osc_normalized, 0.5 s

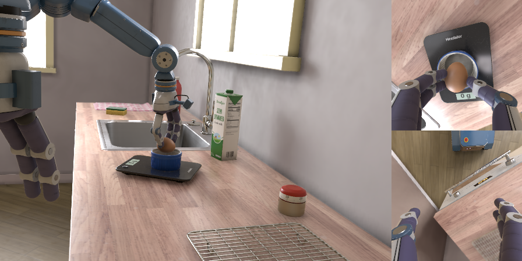R 660 -224 205, 0 0 -100, 0 100 0, 126, tips 0 -75 146, 12 74 147, -12 74 147. L 587 547 100, 3 12 -99, -25 -96 -12, 32, tips 0 25 145, 12 -24 146, -12 -25 146. Camera 907 -514 366, -21 96 -21, 97 23 7

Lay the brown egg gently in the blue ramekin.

[0.000, 0.000, 0.000, 0.000, 0.000, 0.000, -1.00, 0.000, 0.000, 0.000, 0.000, 0.000, 0.000, 0.000, 0.000, 0.000, 0.006, 0.011, -0.100, 0.000, 0.000, 0.000, 0.72, 0.000, 0.000, 0.000, 0.000, 0.000, 0.000, 0.000, 0.000, 0.000]
